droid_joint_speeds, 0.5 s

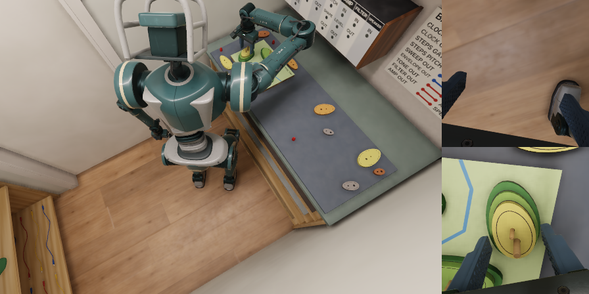R joints 99 45 -105 98 -85 81 -91, 480 -217 873, 0 0 -100, 61 79 0, 58. L joints 20 35 -114 47 -148 10 -102, 153 362 340, 0 1 -100, 0 -100 -1, 110. Torso joints 323. Base. Camera -465 -237 1773, 37 11 -92, 9 -99 -8

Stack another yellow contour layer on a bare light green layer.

[0.13, -0.19, 0.09, 0.12, 0.14, 0.11, -0.90, 0.44, 0.00, 0.00, 0.00, 0.00, 0.00, 0.00, 0.00, 0.00, 0.000, 0.000, 0.000, 0.000]
